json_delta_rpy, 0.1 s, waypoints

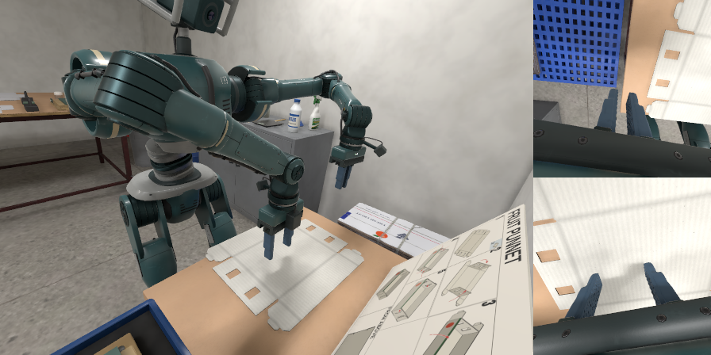R 408 18 876, 3 1 -100, -2 100 1, 60. L 402 309 964, 0 -1 -100, -13 -99 1, 14. Base. Camera 696 -373 1274, -61 68 -41, 72 69 9

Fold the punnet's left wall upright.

{"right": {"position": {"x": -0.9, "y": -18.9, "z": -0.4}, "rotation": {"roll": -0.6, "pitch": 1.3, "yaw": -7.4}}, "left": {"position": {"x": 2.8, "y": 3.5, "z": -10.9}, "rotation": {"roll": 0.1, "pitch": 0.0, "yaw": 7.0}}, "base": {"forward": 0.6, "left": 0.4, "turn_left": 0.0}}
